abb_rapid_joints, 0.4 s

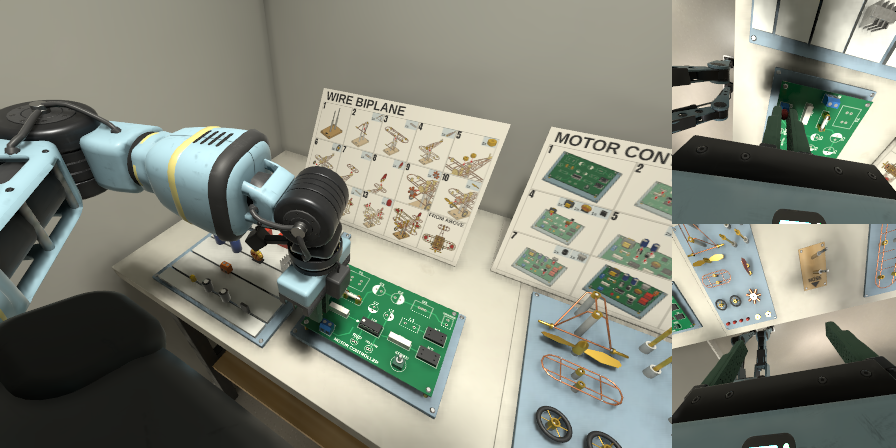R joints 11 128 28 104 128 -91 28, 413 -384 324, 0 0 -100, 0 -100 0, 110. L joints 118 52 -100 127 -93 83 -14, 394 210 67, 0 1 -100, 100 1 0, 9. Torso joints 429. Base. Head 31 41. Camera 174 44 488, 64 39 -66, 52 -85 0
T_ROB_R: MoveAbsJ [11.5,127.9,27.7,103.8,128.4,-90.8,27.7], vmax, fine, tool0;
T_ROB_R: g_MoveTo 110.0;
T_ROB_L: MoveAbsJ [117.8,51.8,-99.9,126.9,-92.8,83.4,-14.1], vmax, fine, tool0;
T_ROB_L: g_MoveTo 9.2;
Set_torso [428.5];
Set_base [0.0,0.0,0.0];
Set_head [31.4,41.3];

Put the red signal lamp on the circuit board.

T_ROB_R: MoveAbsJ [11.6,127.9,27.8,103.8,128.4,-90.8,27.8], vmax, fine, tool0;
T_ROB_L: MoveAbsJ [114.7,40.6,-99.1,122.3,-94.8,82.4,-7.2], vmax, fine, tool0;
T_ROB_L: g_MoveTo 6.9;
